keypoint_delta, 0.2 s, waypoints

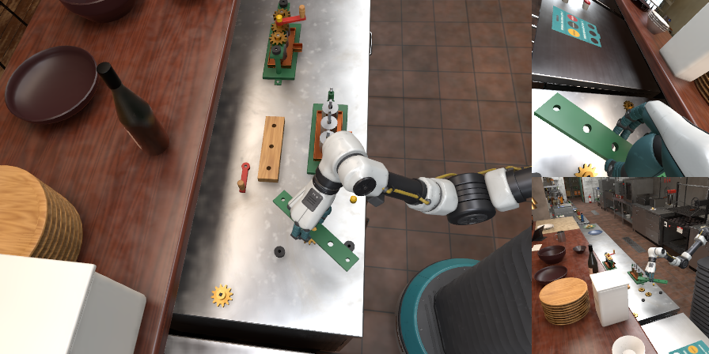R 13 896 309, 0 100 0, -73 0 -69, 34, tips 15 21 124, 23 70 126, 7 70 126, -10 43 56, -22 42 51. Base. Camera 1078, -10 89 44, 99 11 0

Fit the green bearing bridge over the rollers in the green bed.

R510496559493501485508501515t502528492i499485496m499485495r500500500l500500500 B500500500
